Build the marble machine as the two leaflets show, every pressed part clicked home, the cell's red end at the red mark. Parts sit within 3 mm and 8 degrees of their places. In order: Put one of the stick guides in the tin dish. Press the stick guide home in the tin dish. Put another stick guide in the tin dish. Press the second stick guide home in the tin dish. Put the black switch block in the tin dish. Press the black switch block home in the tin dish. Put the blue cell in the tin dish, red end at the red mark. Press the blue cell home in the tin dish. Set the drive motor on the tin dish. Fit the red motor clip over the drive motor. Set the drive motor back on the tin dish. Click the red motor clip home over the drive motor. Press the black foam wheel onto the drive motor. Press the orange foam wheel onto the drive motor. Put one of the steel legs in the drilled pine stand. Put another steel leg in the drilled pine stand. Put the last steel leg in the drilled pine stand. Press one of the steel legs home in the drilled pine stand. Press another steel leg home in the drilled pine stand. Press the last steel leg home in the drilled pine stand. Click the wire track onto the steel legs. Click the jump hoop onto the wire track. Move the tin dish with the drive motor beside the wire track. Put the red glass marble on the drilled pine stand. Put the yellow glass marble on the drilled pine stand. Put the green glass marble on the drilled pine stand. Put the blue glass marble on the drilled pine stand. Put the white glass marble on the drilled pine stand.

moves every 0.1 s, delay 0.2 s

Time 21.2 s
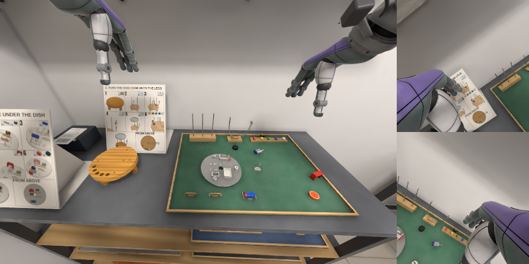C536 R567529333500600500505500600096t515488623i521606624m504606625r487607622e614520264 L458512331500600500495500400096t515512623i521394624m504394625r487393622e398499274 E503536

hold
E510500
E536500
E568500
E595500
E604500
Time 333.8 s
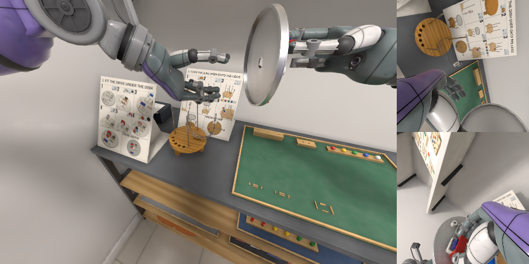C539 R535502314400503500500499600028t515525624i523568625m506568625r490542556e627526233 L510517323600504502505409458068t515495625i524411626m506411625r490459566e399498274 E500539

R500500500
L501500500
L506501500500500499500
L513503501500500498500
L522505501500500497500
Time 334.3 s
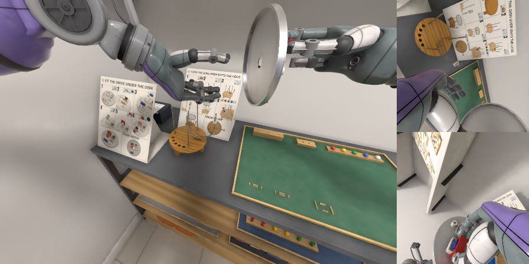C539 R535502314400503500500499600028t515525624i523568625m506568625r490542556e627526234 L512517323600503502504409458068t515495625i524411626m506411625r490459566e400498274 E500539

L528506501500500496500
L524505501500500497500
L517503501500500498500
L512501500
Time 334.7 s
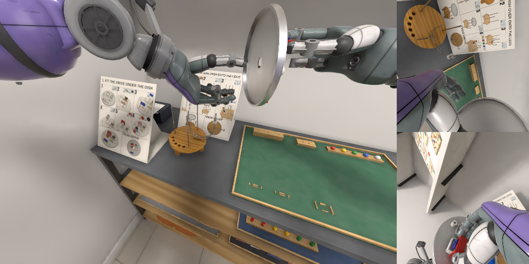C539 R535502314400503500500499600028t515525624i523568625m506568625r490542556e627526233 L522519324600499502500409458068t515495625i524411626m506411625r490459566e407496280 E500539

L511500500
L509499500
L506500500
L503500500
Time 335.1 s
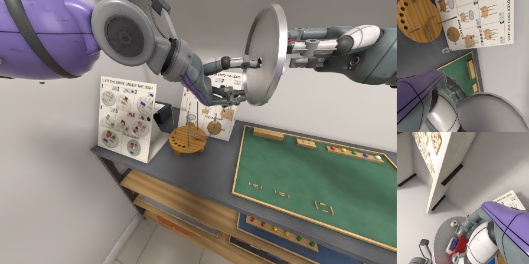C539 R535502314400503500500499600028t515525624i523568625m506568625r490542556e627526233 L527519324600498502499409458068t515495625i524411626m506411625r490459566e411494282 E500539

L501500500
hold
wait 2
L501499500t500498500i500502500m500503500
Lt500495500i500504500m500505500e502496499
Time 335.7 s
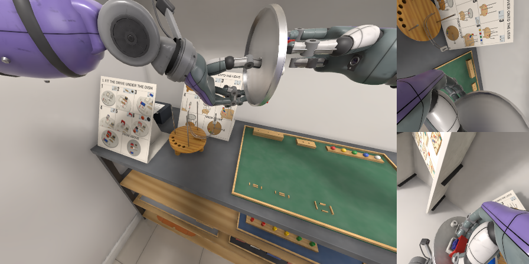C539 R535502314400503500500499600028t515525624i523568625m506568625r490542556e627526233 L527519324600498502499409458069t515495624i524411626m506411625r490459566e411494282 E500539

Li500504500
Lt500499500i500500499m500501500
Lt500491500i500504500m500504500r500500499
Lt500482499i499508500m500508499r500500497
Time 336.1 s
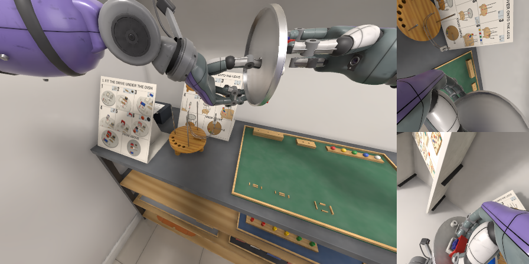C539 R535502314400503500500499600028t515525624i523568625m506568625r490542556e627526233 L528519324600498502499409458065t515494624i524413625m506413625r490459566e412493282 E500539

Lt501476498i499511500m500512498
Li499511500r500500497
Lt500477497i499513500m500514498r500500497
hold
Li499513499r500500497
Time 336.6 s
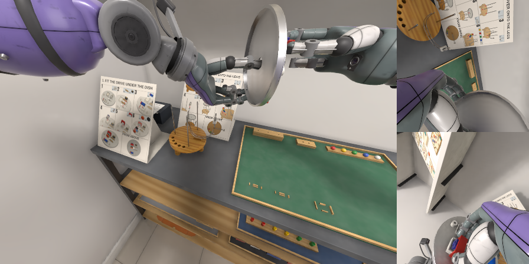C539 R535502314400503500500499600028t515525624i523568625m506568625r490542556e627526233 L528519324600498502499409458061t516491625i524414626m506414625r490459561e412493282 E500539

Rt501521494i499489497m500490497r500501500
Rt500507498i500496499m500497499 Lr500499497
Rt500499500i500501500m500501500r500499500
Rt500499500i500502500r500499500
Rt500499500i500502500m500502500 Lt499476497r500499498
Rt500499500i500503500m500503500
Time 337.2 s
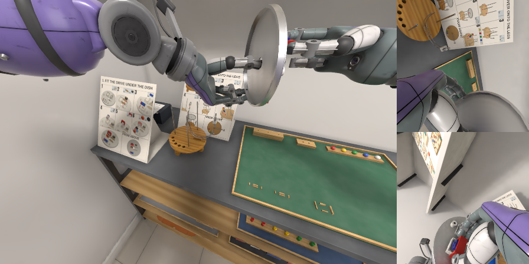C539 R535502314400503500500499600032t515522624i524570625m506569625r490542556e627526233 L528519324600498502499409458061t516491625i524415625m506415625r490458558e412493282 E500539

Rt500495500i500505500m500506500r500500502
Rt501495500r500499505
Ri500503500r500498506
Rt501499500r500499506
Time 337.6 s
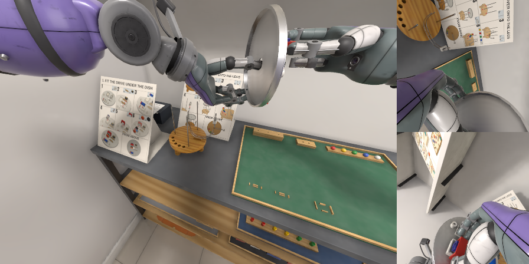C539 R535502314400503500500499600042t514518624i524574625m506574625r490541558e627526233 L528519324600498502499409458061t514491625i524415625m506414625r490457556e412493282 E500539

R501500500t500501500r500500505
R507500499 Lt503476497i499511499r500499500
R514500500t500504500i500497500m500498500r500500502
R524500500t500505500i500495500m500496500 L498501503503503502500
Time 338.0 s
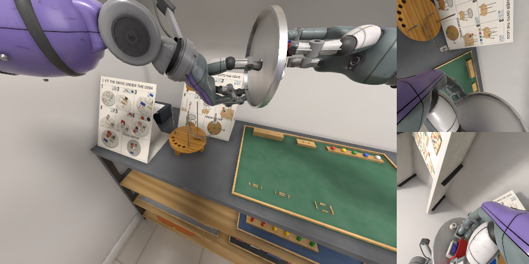C539 R538502314400503500500499600043t515517624i524575625m506575625r490541565e627526232 L528519324600498502499409458061t513491624i524415625m506414625r490457556e412493282 E500539

R531501501501500499500t500505500i500495500m500496500 L495502507506506505500
R529508504504499496500t500504500i500495500m500496500 L491504514512511508500
R520519508509499490500t500504500i500496500m500496500 L488505518516515511500
R502535514515499483500t500504500m500496500 L487506521518517513500t504476497
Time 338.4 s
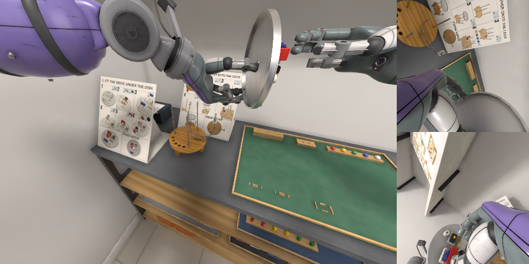C539 R549505315400508500499494600032t515523624i524569625m506570625r490540566e627525226 L525521328599508490502416446061t514491625i524415625m506414625r490456556e411498284 E500539

R487547518520498477500t500506499i500497499 L487506521520518514500
R480553520523498474500t500501500i500499500 L487507521520519514500
R478556520524498472500t500505499i500497499m500498499 L487507521520519515500
R478556519523498473500t501513497i499494499m500493498r500500497 L488506520520518514500e512500507
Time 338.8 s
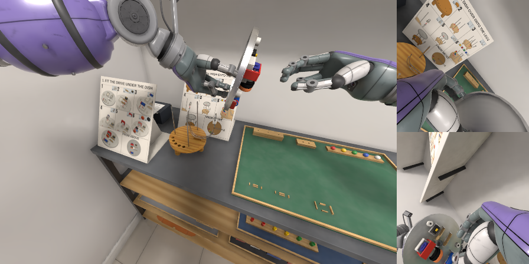C539 R545523322407536504492470595024t515527624i524566625m506567625r490540566e627527233 L519524335591531472500433426061t515491625i524415625m506414625r490456556e413504288 E500539

R479553518523498474500t500499500i500501500m500501500r500500501 L488505518520517513500
R481546515520498477500r500500501 L489505516517515512500
R485538512516499481500t499492502e496501518 L492504513514512510500
R487536511514499483500e495498518 L493503511512511509500
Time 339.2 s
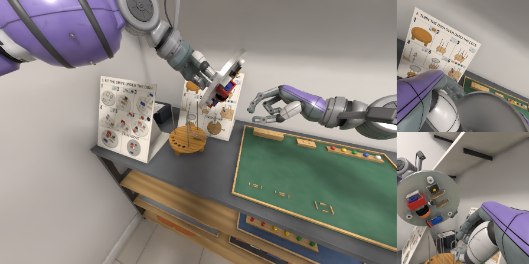C539 R537547331426565518473447580021t515530623i523565625m506566624r490540566e625532244 L513528343573557463490455411061t515491625i524415625m506415625r490456556e418505291 E500539

R489530510513499486500 L494502510511510508500
R490527508511499487500 L494502509510509507500
R491524507510499488500 L494502508509508507500
R491524508510499488500 L495501508509508506500
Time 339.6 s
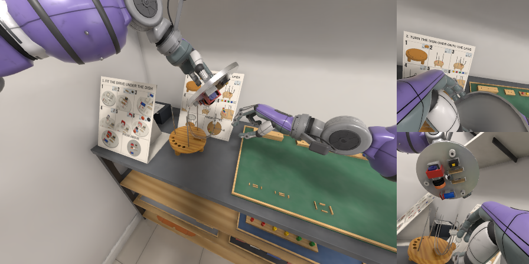C539 R532562336441575530459440568026t515526624i524567625m506568625r490540566e622533252 L510530348559572464481469407061t515491625i524415625m506415625r490456556e421505293 E500539

R492523508510500489500 L495501509510509507500
R492522508510500490500 L492503513514513511500
R494517507508500491500 L489503516518517513500
R497510504 L488504517519518514500
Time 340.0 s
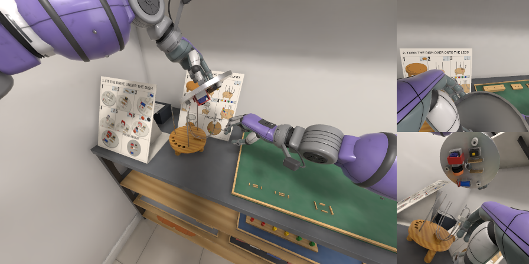C539 R528573340455579542447438558026t515526624i524567625m506568625r490540566e619543256 L506532353541586471466485407061t515491625i524415625m506415626r490456556e424505294 E500539

L488506517520518514500
R500500499501500500500 L488511518522520515500e503499501
L488516517521519515500e499502500
L490519513516515512500
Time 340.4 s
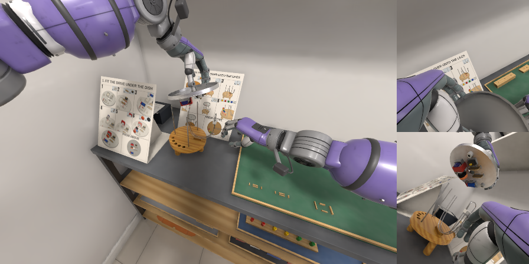C539 R528574340457579544445438557026t515526624i524567625m506568625r490540566e618545257 L499536362515599492442502419061t516491625i524415625m506415626r490456556e426505295 E500539

L493520508510510508500
L496519504505504504500
L499513501502501501500
hold
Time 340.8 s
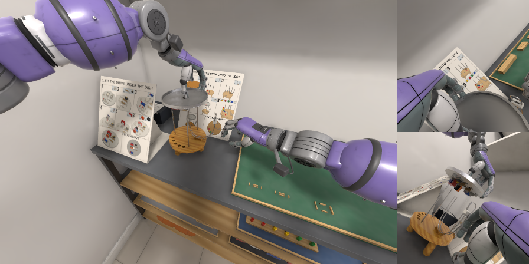C539 R528574340457579545445438556026t515526624i524567625m506568625r490540566e618546257 L496544365505600504432506427061t516491625i524415625m506415626r490456556e425508295 E500539

L500501499
hold
Lt500476497m500513497
hold
hold
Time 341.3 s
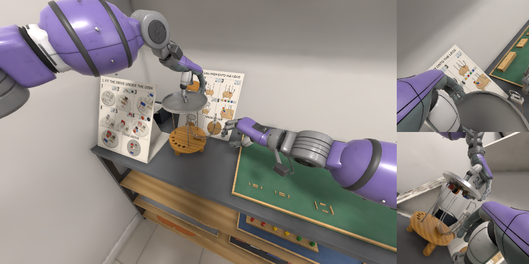C539 R528574340457579545445438556026t515526624i524567625m506568625r490540566e618546257 L496545365505600505432507427061t516491625i524415625m506415625r490456556e424509295 E500539

L501501500500499501500
L502503500500499502500
L502503500
L500503501500500501500
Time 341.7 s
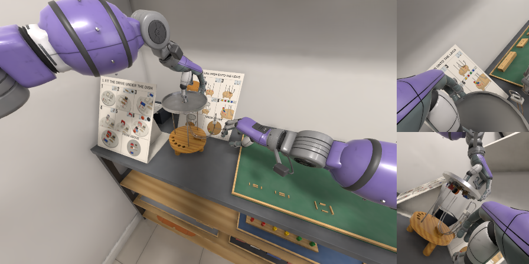C539 R528574340457579545445438556026t515526624i524567625m506568625r490540566e618546257 L497546365504600505432506427061t516491625i524415625m506415625r490456556e425509295 E500539

hold
L500500500
hold
hold
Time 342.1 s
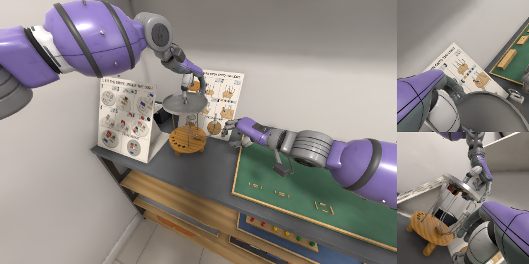C539 R528574340457579545445438556026t515526624i524567625m506568625r490540566e618546257 L497547365503600505432505427061t516491625i524415625m506415625r490456556e425509295 E500539

hold
L500500500499499500500
hold
L500501499
L500501499
L500502500
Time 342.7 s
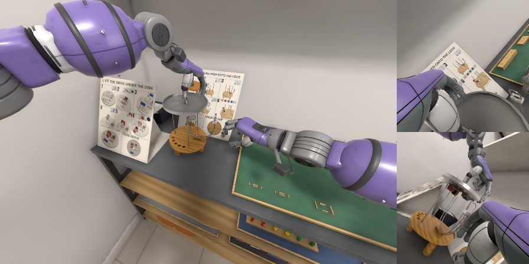C539 R528574340457579545445438556026t515526624i524567625m506568625r490540566e618546257 L497547365503600504433505426061t516491625i524415625m506415625r490456556e425509295 E500539

hold
L500502500
L500502500
L500503500t499476497
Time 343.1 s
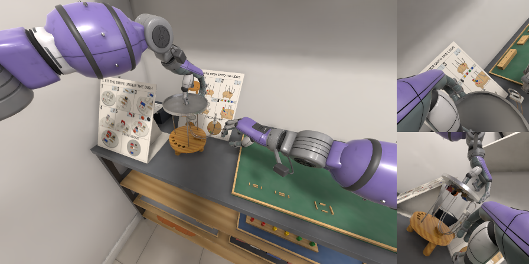C539 R528574340457579545445438556026t515526624i524567625m506568625r490540566e618546257 L497548365503600504433505426061t516491625i524415625m506415625r490456556e425509296 E500539

L500502500
L500502500
L500502500
L500502500
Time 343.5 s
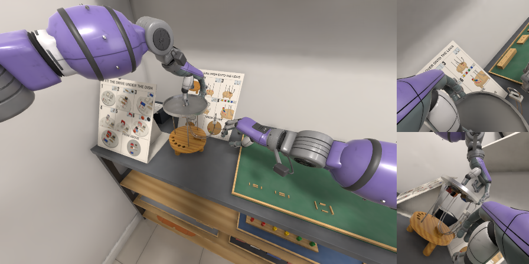C539 R528574340457579545445438556026t515526624i524567625m506568625r490540566e618546257 L497549365503600504433505426061t515491625i524415625m506415625r490456556e425510296 E500539

hold
hold
hold
hold
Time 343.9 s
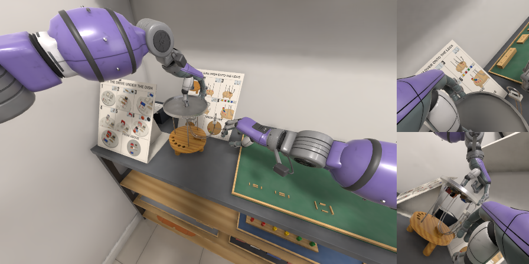C539 R528574340457579545445438556026t515526624i524567625m506568625r490540566e618546257 L497549365503600504433505426061t515491625i524415625m506415625r490456556e425510296 E500539

L500500500t500482498i499508500m500510498
Lt500494500i500503500m500503500
Lt500501500i500499500m500499500
Lt500501500i500499500m500499500
Lt500501500i500498500m500498500
Lt500502500i500498500m500498500
Li500498500
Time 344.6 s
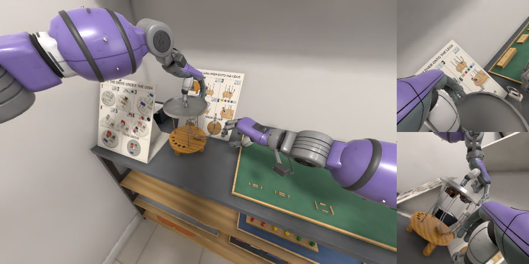C539 R528574340457579545445438556026t515526624i524567625m506568625r490540566e618546257 L497549365503600504433505426066t515494625i524413625m506412625r490456556e425510296 E500539

hold
Li500499500
Lr500502504
Lr500501505
L500499500r500501505
L500493500r500501505
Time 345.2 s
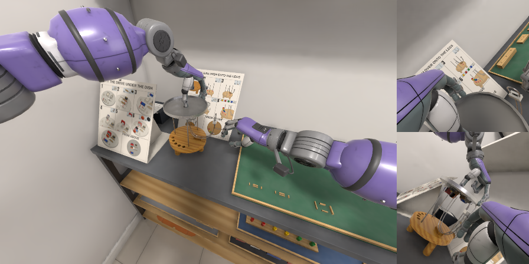C539 R528574340457579545445438556026t515526624i524567625m506568625r490540566e618546257 L497549365503600504433505426068t515495625i524412625m506411625r490458559e425510296 E500539

L500486500r500501504
L500483500r500502504
L500484500
L500490500
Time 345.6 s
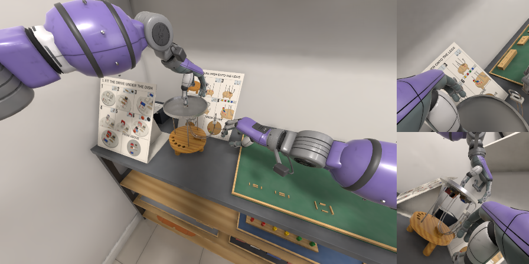C539 R528574340457579545445438556026t515526624i524567625m506568625r490540566e618546257 L497544365503600504433505426068t515495625i524412625m506411625r490460565e425508296 E500539

hold
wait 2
B500499499
B500496497
B500493494
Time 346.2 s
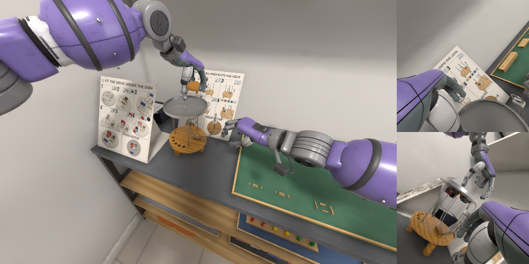C539 R528574340457579545445438556026t515526624i524567625m506568625r490540566e618546257 L497542365503600504433505426068t515495625i524412625m506411625r490460566e426507296 E500539

B499489491
B499485487
B499481484
B499477482
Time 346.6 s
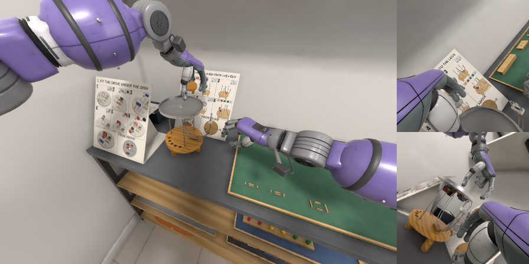C539 R528574340457579545445438556026t515526624i524567625m506568625r490540566e620546256 L497542365503600504433505426068t515495625i524412625m506411625r490460566e428507296 E500539

B498474479
B498472476
B498470475
B498467473
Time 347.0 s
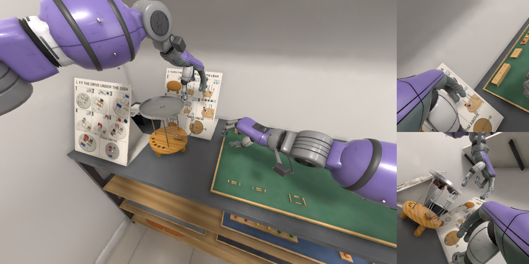C539 R528574340457579545445438556026t515526624i524567625m506568625r490540566e618546257 L497542365503600504433505426068t515495625i524412625m506411625r490460566e426507295 E500539

B497466471
B497464469
B497463469
B497461468
